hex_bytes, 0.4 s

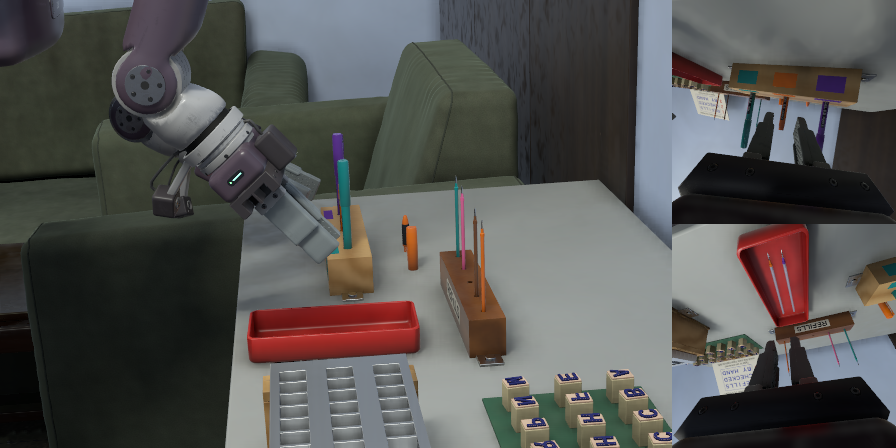R -35 350 1030, 66 75 -2, 3 -1 100, 20. L -62 375 1292, 86 43 -26, 29 0 96, 30. Base. Camera 466, -2 31 95, 100 6 0

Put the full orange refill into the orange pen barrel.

4FE7D482D807B5F7D3CA8800800800800800800AEE800800800
